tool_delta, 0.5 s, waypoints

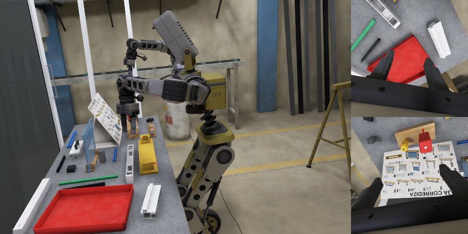R -318 305 1861, -22 97 11, 13 14 -98, 110. L -236 427 1189, -4 99 -15, 67 -8 -74, 58. Base. Camera 1436, -2 31 95, 100 8 0

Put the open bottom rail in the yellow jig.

R500500500 L572376602500512433500
